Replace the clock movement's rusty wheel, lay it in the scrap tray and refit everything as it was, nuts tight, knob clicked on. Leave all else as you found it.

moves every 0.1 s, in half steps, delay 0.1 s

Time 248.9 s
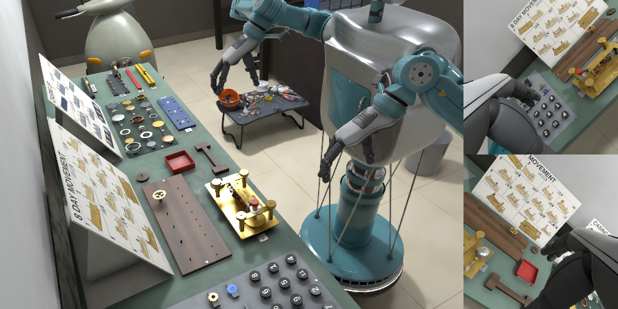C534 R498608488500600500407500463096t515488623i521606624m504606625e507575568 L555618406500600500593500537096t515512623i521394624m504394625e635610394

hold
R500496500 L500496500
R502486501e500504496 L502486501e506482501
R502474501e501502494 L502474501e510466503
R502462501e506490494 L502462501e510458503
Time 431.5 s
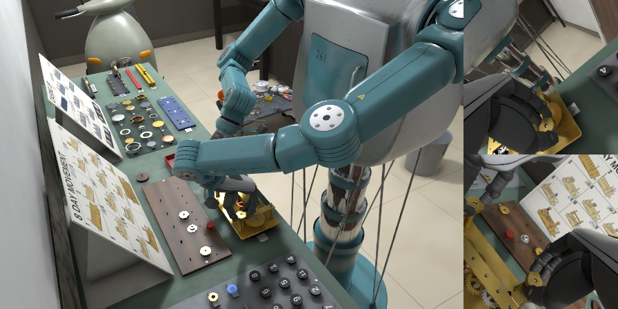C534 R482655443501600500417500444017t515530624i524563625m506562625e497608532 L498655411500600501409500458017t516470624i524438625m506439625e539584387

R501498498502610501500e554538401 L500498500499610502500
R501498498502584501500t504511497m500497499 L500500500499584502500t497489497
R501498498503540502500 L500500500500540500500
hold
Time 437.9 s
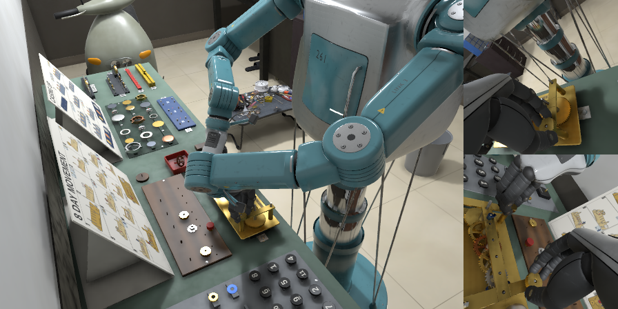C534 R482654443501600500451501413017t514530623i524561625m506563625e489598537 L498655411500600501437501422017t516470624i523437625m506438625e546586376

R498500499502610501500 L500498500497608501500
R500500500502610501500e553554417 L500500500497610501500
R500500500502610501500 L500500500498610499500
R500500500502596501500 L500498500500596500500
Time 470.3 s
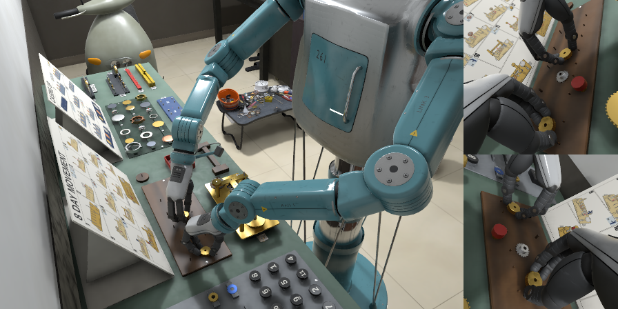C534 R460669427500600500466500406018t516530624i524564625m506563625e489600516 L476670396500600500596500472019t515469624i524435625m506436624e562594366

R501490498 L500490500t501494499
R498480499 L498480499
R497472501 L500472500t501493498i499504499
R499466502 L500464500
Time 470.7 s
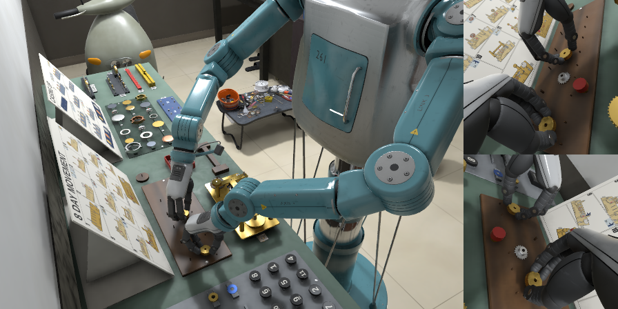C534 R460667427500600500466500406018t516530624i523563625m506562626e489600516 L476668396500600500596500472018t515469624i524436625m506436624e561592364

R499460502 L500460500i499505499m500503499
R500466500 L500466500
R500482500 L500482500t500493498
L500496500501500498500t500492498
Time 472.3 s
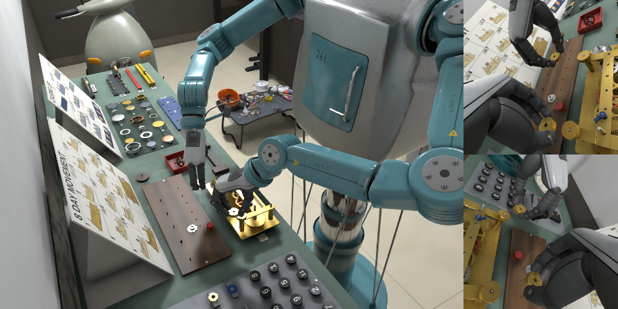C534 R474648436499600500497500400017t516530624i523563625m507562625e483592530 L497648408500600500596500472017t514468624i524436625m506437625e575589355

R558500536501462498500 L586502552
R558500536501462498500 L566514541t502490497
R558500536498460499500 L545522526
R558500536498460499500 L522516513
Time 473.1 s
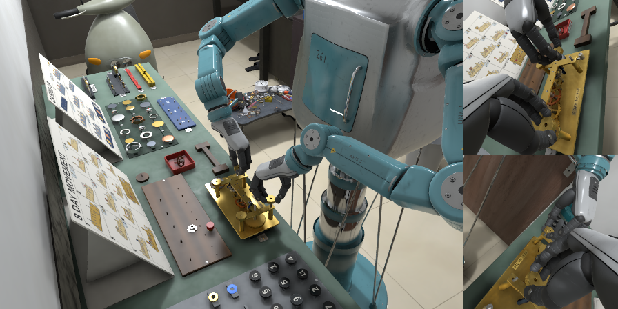C534 R498650450500600500551500414017t516530624i524563625m506562625e484590540 L517652421500600500596500472017t514468624i524436625m506437625e584595355

R507506505502410501500
R499498497500394500500
R499498497499390497500
R499498497501388498500
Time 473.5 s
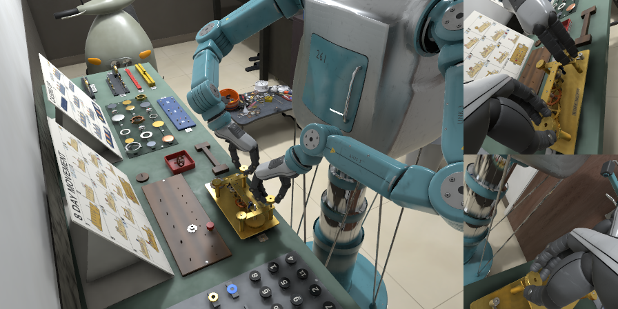C534 R501652452499600500589500455017t516530624i524563625m506562625e482590529 L517652420501600500596500472017t514468624i524436625m506437625e584595355

R499498497500388500500e498480394 L500500500500494500500
R498500499500390500500 L500502500500462500500
R498500499501390503500 L500502500500428500500e495554545
R500498500501390503500 L501500503500410500500
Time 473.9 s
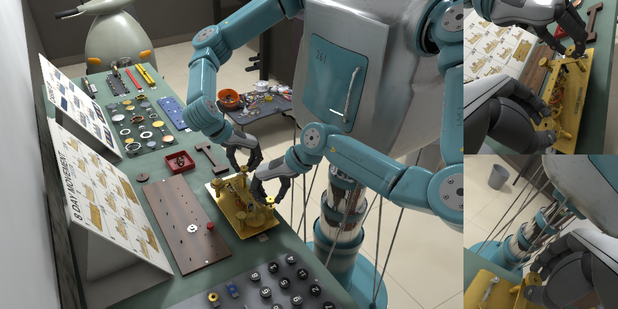C534 R501652452501600500594499534017t516530624i524563625m506562625e482587508 L517652420501600500598499483017t514468624i524436625m506437625e584597357

R500498500500390500500 L502498501499406502500
R500500500500390500500e510462436 L500500500499404502500e473562584
R498500499499398502500 L500500500498410499500
R498500499500436500500 L500498500498442499500
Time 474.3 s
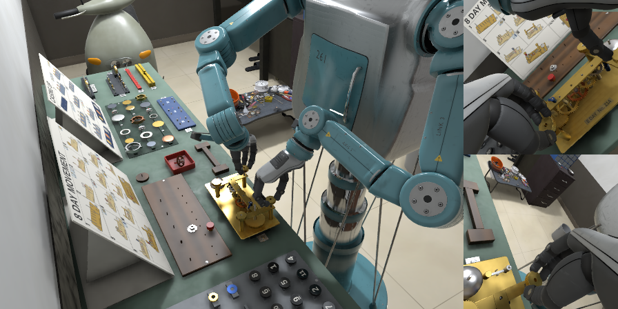C534 R501652452501600500540500592017t516530624i524563625m506562625e485582493 L517652420500600501588500547017t515468624i524436625m506437625e581611372

R500500500500476500500 L502500501
hold
hold
hold
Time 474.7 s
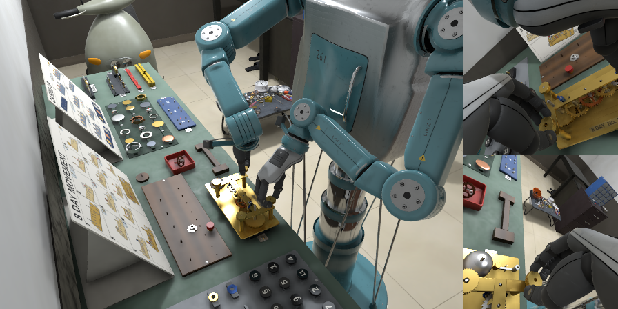C534 R501652452500600500512500599017t516530624i524563625m506562625e485579490 L517652421500600500573500568017t515468624i524436625m506437625e578615379

R502502501 L500502500
R503506499t499511497i499495499 L500506500
R503508499 L500508500
R501506498 L500508500
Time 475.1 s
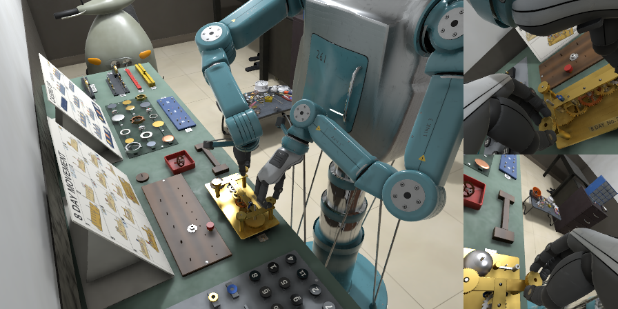C534 R501652452500600500513500599017t515530624i524563625m506562625e485580490 L517653421500600500574500568017t515468624i524436625m506437625e578615379

R500504500
hold
hold
hold
R500502500 L498502499
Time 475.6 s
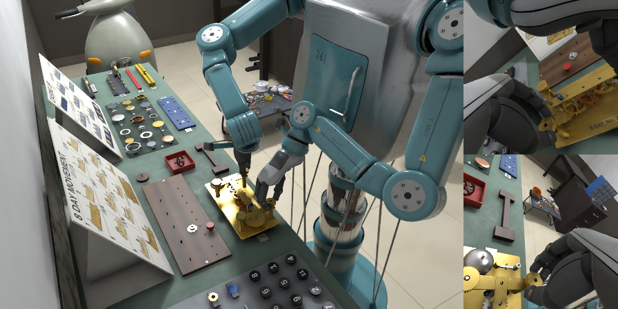C534 R501653452500600500513500599017t515530624i524562625m506562625e486580490 L517653421501600500574500568017t514468624i524436625m506437625e579615379

R500506500 L498504499
R500506500 L498506499
R500506500500506500500 L498506499500506500500
R499504502500544500500e498504510 L498504499500544500500e512474455
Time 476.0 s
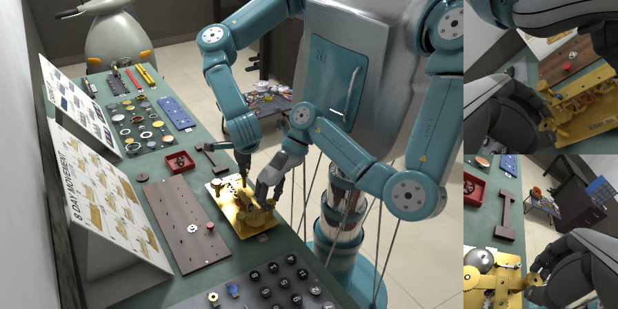C534 R501654452500600500513500599017t515530624i524562625m506562625e486581490 L517654420501600500574500568017t514469624i524436625m506437625e579615379

R499502502500586500500 L497502501500584500500
R500500500500606500500 L498500499502606501500
R500500500501608498500t501510498i499498499m500495498 L499500502502612501500e521420407
R500500500501608498500t501508498e481514570 L499500502502612501500
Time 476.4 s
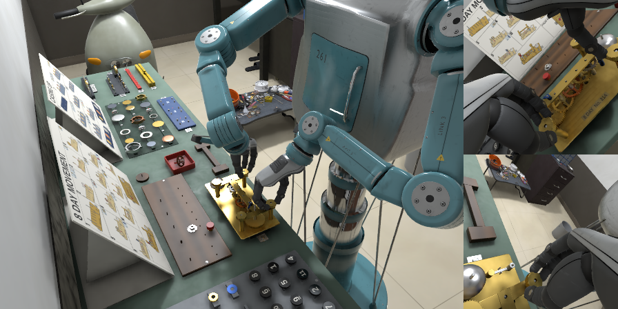C534 R501655452499600500560501580017t514530624i524562625m506562625e484583495 L517655420501600500597499524017t515469624i524437625m506438624e583607366

R500500500500608500500i500499499 L499500502501610498500
R500500500500602500500 L501500503503604499500
R500500500498596499500 L501500503503600499500
R500500500500588500500e493506583 L501500503503590499500
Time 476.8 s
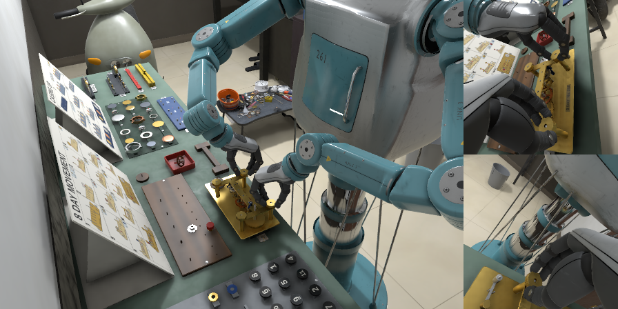C534 R501655452500600500599500515018t515529624i524562625m506562625e481587511 L517655420501600499585499448017t515469624i524437625m506438624e581589352

R502500501500578500500 L499500502503578499500
R502500501498572499500 L498500499500572500500
R500500500498574499500 L498500499500574500500
R500500500500580500500 L499500502500580500500t499489497m500502500e466516525
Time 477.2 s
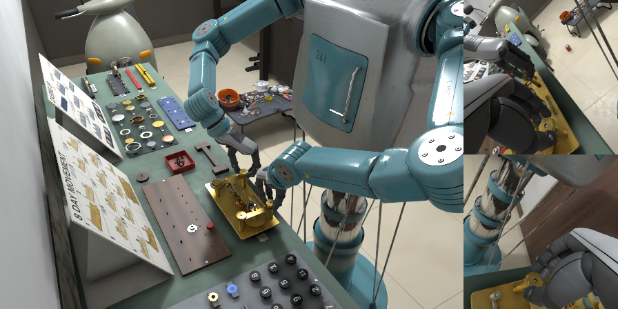C534 R501655452500600500590500457018t515529624i524562625m506562625e481588528 L517655420500600499542499409017t515469624i524437625m506438624e569575351

R500500500500584500500 L499500502501586498500
R502500501501592498500e534530567 L501500503501596498500
R502500501499602497500t501510498i499498500e566568566 L501500503501604498500
R500502500500608500500t502511497i499497500m500494498 L501500503501608498500
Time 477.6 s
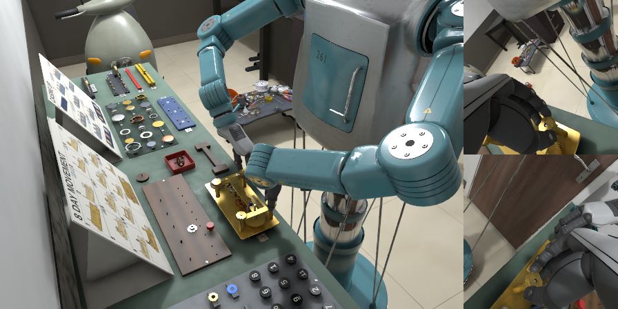C534 R501655452500600500549500413018t514529624i524562625m506562625e485591541 L517655420500600500481500402017t515468624i524436625m506437625e560578357

R500502500502608501500t502512497e575572528 L501500503500608500500
R500500500500608500500m500493497 L501500503500608500500
R500500500500610500500 L501500503498610499500e437490573
R500502500502612501500 L501500503498612499500
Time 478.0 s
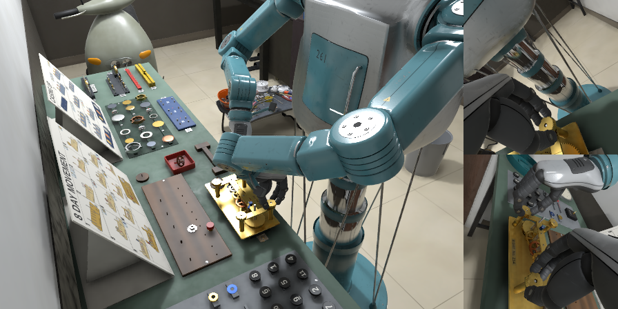C534 R501654452501600500474500403017t514530624i523562625m506562625e500606548 L517655420500600501418500443017t515468624i524436625m506437625e546579371

R500500500502612501500 L502500501498612499500
R500500500502610501500 L502498501500610500500e464482555
R500500500502606501500 L502500501500606500500
R502500501502572501500 L502500501498572499500
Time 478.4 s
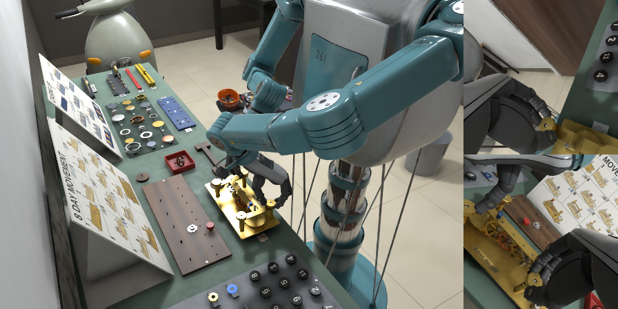C534 R501654452501600499413500452017t515530624i523562625m506562625e519621537 L517655420500600501402500519017t515468624i524436625m506437625e536576384

hold
R502500501503506499500
hold
hold
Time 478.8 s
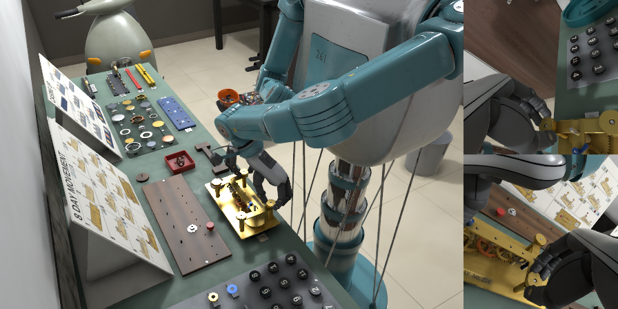C534 R501654452500600499402500482017t515530624i523562625m506562625e526624529 L517655420501600500413500549017t515468624i524436625m506437625e534574387

R500500500
Rt501509498m500494498 Lt499492498i499504499
R500500500502498501500t501503499i500499499m500498499 Lt499497500i500502500m500501500
R500500500502496501500t500499500i500501500m500501500 L501498498500498500500t500501500i500499500m500499500
R500500500500496500500t500499500i500502500m500501500 L500498500500496500500t500501500i500499500
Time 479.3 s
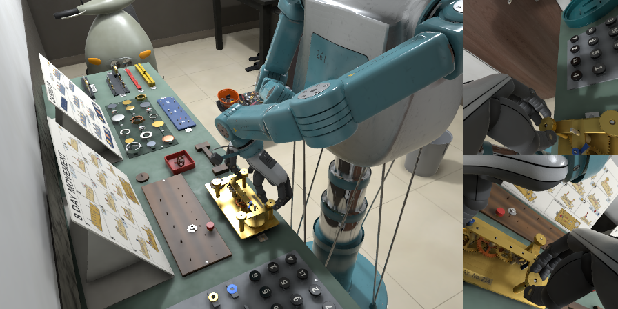C534 R501655452500600500402500481018t515530624i523562625m507562625e526624528 L517655420501600500413500549018t515469624i524436625m506437625e534574387

R500498500500492500500t500499500i500502500m500502500 L500500500500492500500t500501500i500498500m500498500
R500500500500458500500t500498500i500503500m500502500e464486538 L500500500500458500500t500502500i500497500m500497500
R500500500500418500500t500496500i500504500m500504500 L500500500499418502500t500503500i500497500m500497500
R499500502501396498500 L500500500500396500500t500502499i500499500e528512453
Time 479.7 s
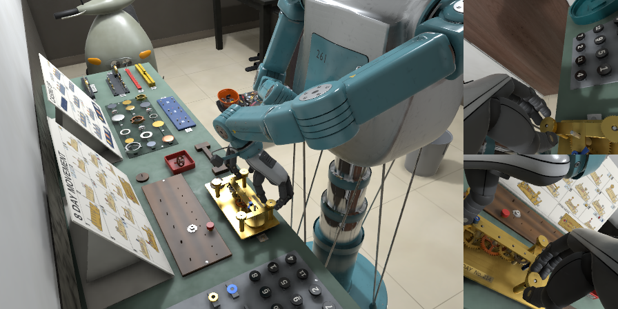C534 R501654452500600500405500468022t515527625i524565625m506565625e522623532 L517654420500600500407500536022t515471624i524434625m506435625e535575386

R500500500499390497500t500498500i500503500m500503500 L500500500500392500500
R503500499498390499500 L498500499500392500500t500501500i500499500m500498500
R502500501498390499500 L501500498500392500500t500502501e555510431
R500498500499390497500 L501500498500392500500
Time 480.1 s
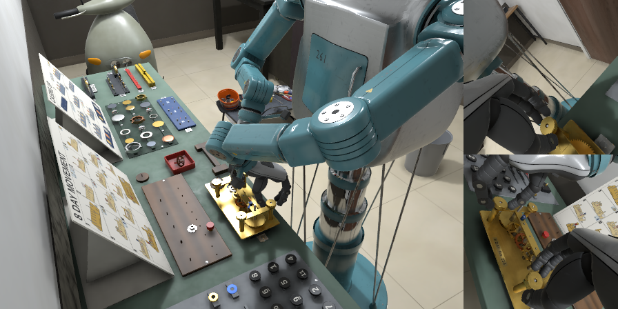C534 R501655452499600501455500411029t515524625i524569625m507568625e506611546 L517654421500600500408500461026t514473624i524433625m506432625e542578375

R497498501499392497500 L500500500502392501500t501501500e569502429
R497498501499394497500 L500500500502394501500
R498498499499396497500 L501500498500396500500
R499498497499402497500 L500500500500402500500e563488451
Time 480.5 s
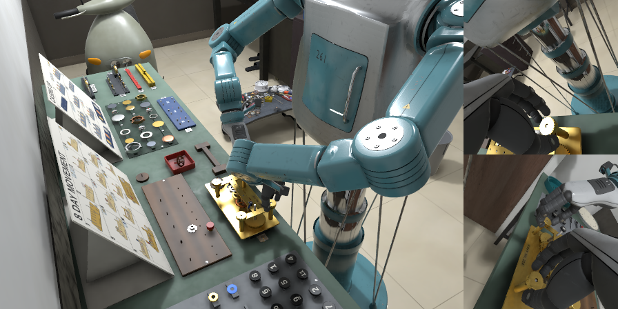C534 R501655452499600501531501405029t515524625i524569625m507569625e490596545 L517655420500600500463500407029t515475624i524432625m506431625e556579360

R501498498499408497500 L502500501500410500500
R500498500498412499500 L502500501502414501500e548490470
R500498500498416499500 L503500502502418501500e560524481
R501500498500418500500 L502498504503420499500e575562494
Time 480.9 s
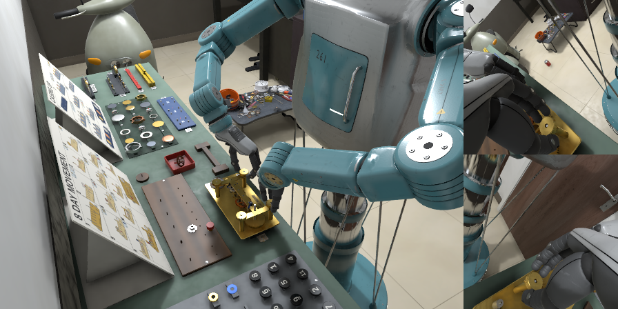C534 R501655452500600500584500446029t515524625i524569625m507569625e484592532 L517655420500600499530499405029t515475624i524432625m506431625e568576352

R501500498500416500500 L500500500500416500500e578578508
R500500500500410500500 L499502497500410500500
R499500502500404500500 L497500498499404502500
R500500500499398502500 L496500499499396502500
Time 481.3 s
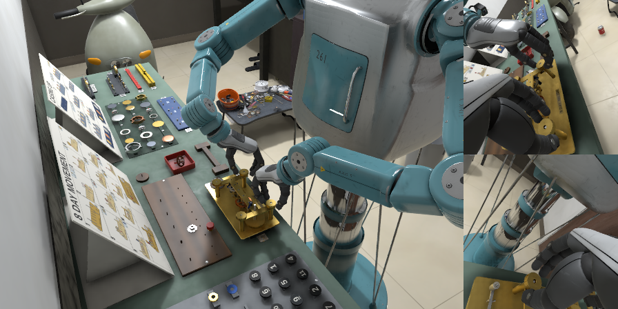C534 R501654452501600500600499505029t515524625i524569625m507569625e482590515 L517655421501600500579499439029t515475624i524432625m506431625e583590353

R498500499501394503500 L497498501499392502500
R498500499502392501500e515478425 L498500499499390502500
R500500500500392500500 L498500499497390501500e482576592
R501500498500392500500e507464444 L498502496498390499500
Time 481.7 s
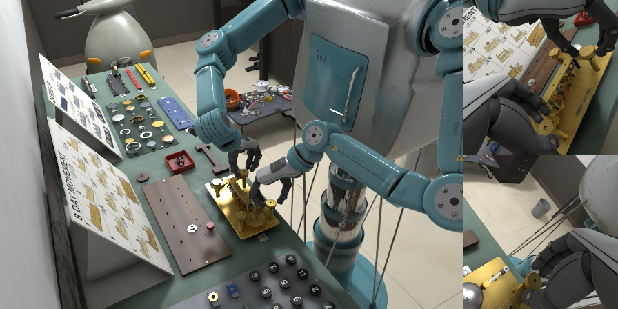C534 R501654452500600500568500573029t515524625i524569625m507569625e485587498 L517654421500600501599500511028t515475624i524432625m506433625e588607365

R500500500500410500500 L499502502498406499500
R500500500500450500500e502478477 L502502504498448499500
R500500500500484500500
L500500500498498499500
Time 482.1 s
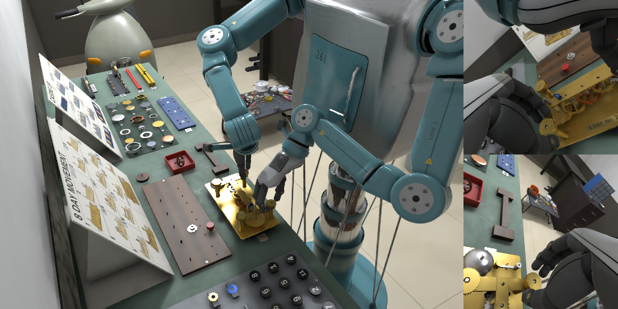C534 R501654452500600500513500599029t515524625i524569625m507569625e486581490 L517654420500600501574500567029t515475624i524432625m506431625e584618382

hold
L499500502
hold
hold
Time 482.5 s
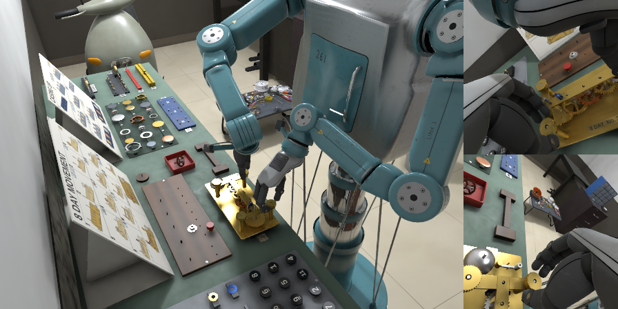C534 R501654452500600500512500599029t515524625i524569625m507569625e486581489 L517654420500600500573500568029t515475624i524432625m506431625e583618383

R500502500500502500500t500506500i500496500m500495500 L500500500500502500500t500496500i500504500m500504500
R500502500500504500500 L500500500500504500500m500505500
R500500500500504500500t500506500i500496500m500495500 L500502500500504500500i500504500
R500500500500504500500t500505500i500495500m500495500 L500500500500504500500t500497500i500505500m500505500
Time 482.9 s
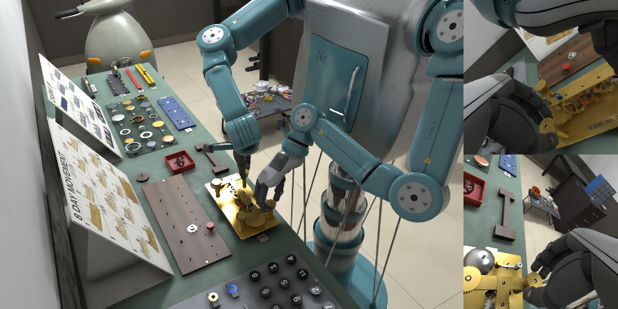C534 R501655452500600500514500599021t515529625i524566625m507564625e486581489 L517654420500600500574500567022t515472624i524435625m506435625e583618382

R502500501500504500500t500500499 L500500500500504500500t499500500i499500500m501500500
R502500501500512500500t500504499i500500499m500499499 L500500500500512500500t500496499i499501499m500502499
R500500500500546500500t501509497i500499499m500498498 L500500500500548500500t501492498i499502499m500503498
R501500498500584500500t501513497i499498499m500497498 L500500500500584500500t501491498i500503499m500504498e519450413
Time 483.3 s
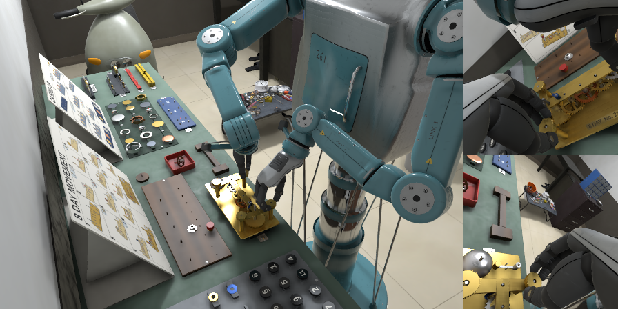C534 R501655452500600500523500597019t515529625i524563625m507562625e486581490 L517655421500600500580500560020t515471624i523437625m506436625e584617381

R500500500500604500500t502510498 L498500499500604500500i500503499
R499500502500608500500t502510497i499497499 L498500499500608500500t499491497i500503499
R501500503500610500500t502511497i500496499m499496499e480514574 L500500500500610500500
R501500503500608500500 L500500500503608499500t499490498i499503500m500505499
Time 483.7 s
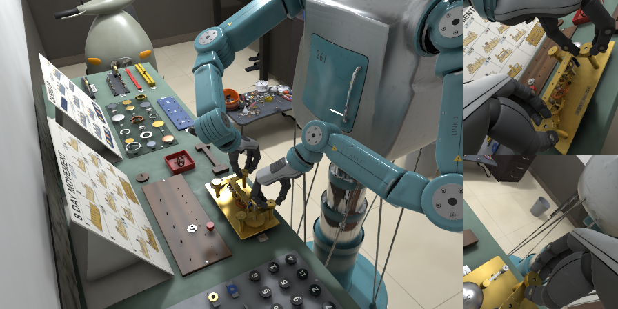C534 R501655452500600500582501557017t514531624i523563625m507562625e484585499 L517655421501600499600499490018t516470624i524438624m507437624e587605363

R501500503501604498500t503512497 L500500500503604499500
R501500503499598497500 L500500500503598499500e446416462
R501500503498592499500 L498500499503590499500t500490497i500503499
R502500501500586500500e499504582 L497500498500584500500
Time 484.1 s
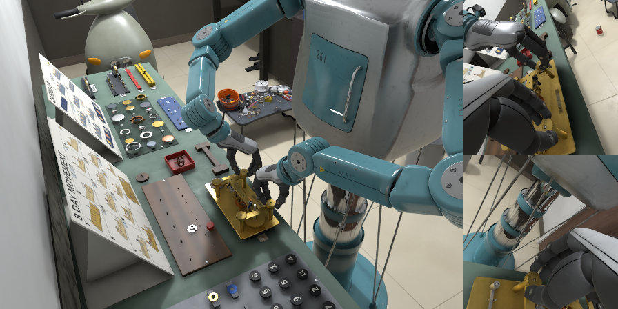C534 R501655452500600500599500486016t514531624i524563625m506562625e481588517 L517655420501600500567499425017t516470624i523438625m507437625e581588352

R503500502500582500500 L497500498500582500500
R503500502500586500500 L498500499500586500500
R502502501500592500500 L497500501501592498500
R504502501498598499500e532524573 L499500502501598498500
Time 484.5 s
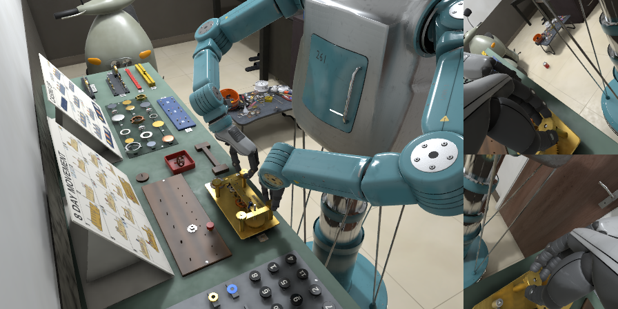C534 R501655452499600501572501431016t514531624i524563625m506562625e482589533 L517655420500600499511499401017t517469624i524437625m507437625e569580353

R504500501498602499500e563562571 L499500502500604500500
R504500501498606499500e579578558 L499500502500608500500
R504502501499610502500 L499500502500610500500
R503500499499610502500 L499500502500610500500e424492574
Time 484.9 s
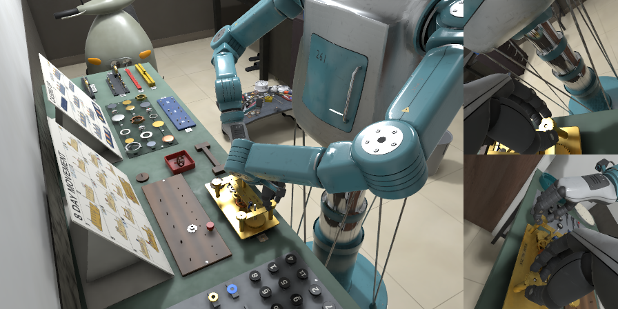C534 R501655452501600501506501400016t514531624i524563625m506562625e492599547 L517655420500600500440500420017t517470624i524438625m507437625e554581363

R504500498499610502500 L501500503498610499500
R502500497499610502500 L501498503498610499500
R502500497499610502500 L501500503498610499500t498491498e453486565
R501500498499610502500 L501500503498610499500
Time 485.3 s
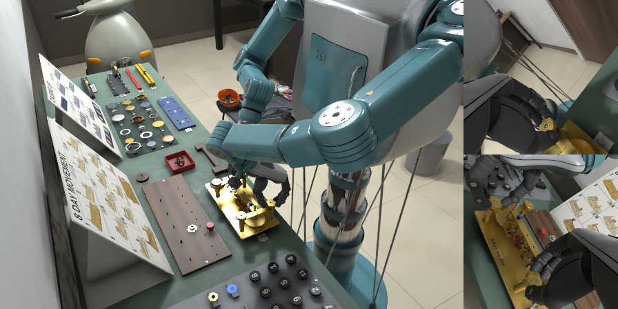C534 R501655452501600500433501425016t514531624i524563625m506562625e509614545 L517655420500600501401500486018t517470624i524438625m507437625e541579377

R501500498501610503500 L501498503498608499500
R502498497502580501500t504511497i499496499 L501500503500578500500
R501498498502536501500 L502500501500536500500
hold
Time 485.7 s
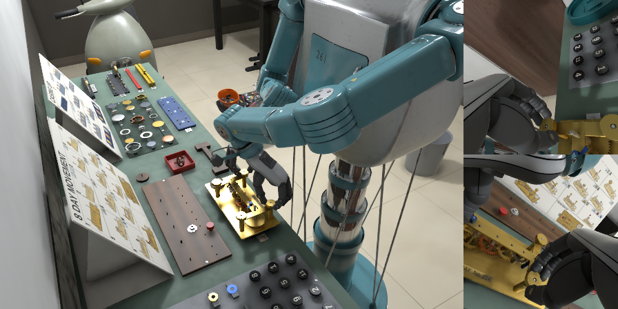C534 R501655452501600500402501480016t514531624i524563625m506562625e526625529 L517655420500600501412500548018t517470624i524438625m507438625e535576386

L501500503497502501500
hold
hold
R499500497t502507498i499497499m500498499 L502500501500498500500t498494498i500502499m499503499
R499500497500498500500t500502500i500499500m500499500 L502500501500496500500t500499500i500501500m500501500
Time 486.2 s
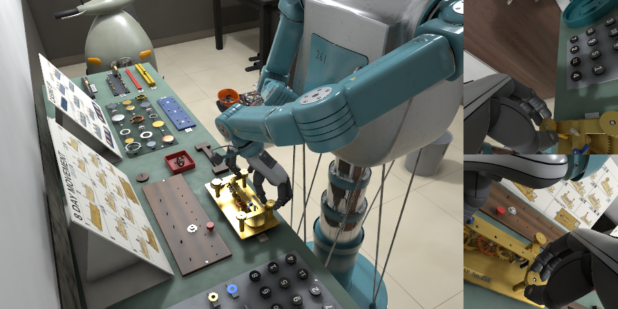C534 R501655452500600500402500481016t515531624i524564625m506562625e527625528 L517655420500600500413500549018t517470624i524438625m507437625e535576387

R499500497500496500500t500499500i500501500m500501500 L500500500500496500500t500501500i500499500m500499500
R501500498500488500500t500499500i500502500m500502500 L500500500500490500500t500501500i500498500m500498500e501498498
R501500498500452500500t501499500i500503500m500503500e462482544 L500500500500454500500t500502500i500498500m500498500e507502486
R498500499500414500500t501498500i500503500m500503500 L500500500500414500500t500502500i500497500m500497500
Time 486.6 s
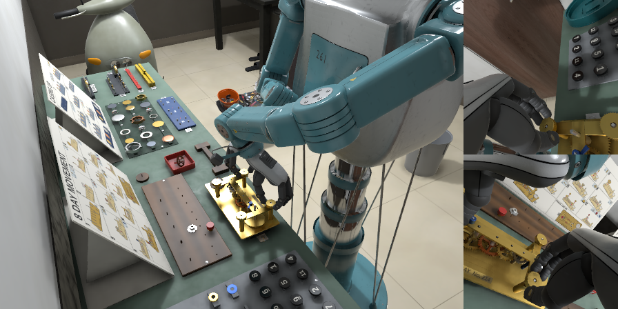C534 R501655452500600500403500477020t514529625i524565625m506563625e526625529 L517655420500600500411500545021t517472624i524436625m507436626e535576386

R499500502498396499500t501496500i500503500m500504500 L500500500500394500500t500503500m500497500
R500500500498392499500i500501500e411436575 L500500500500392500500t499502500i500497500m500496500e539514444
R502500501498392499500 L501500498500392500500
R499500502499392497500t500499500m500501500 L500500500500392500500t499501500
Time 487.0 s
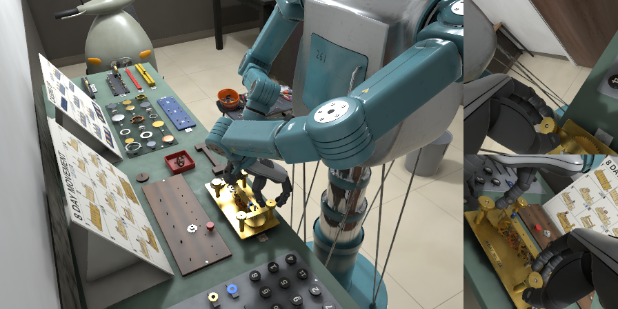C534 R501655452500600500440500420027t515526625i524568625m506567625e511615544 L517655421500600500403500477026t517474624i524433625m507433626e541579378

R500498500499390497500i500501500 L500500500500392500500t499501500e565510431
R498498499498392499500 L501500498500394500500
R497498501498394499500m501501500 L501500498502394501500e572498435
R497498501499396497500 L500500500502396501500i500499501
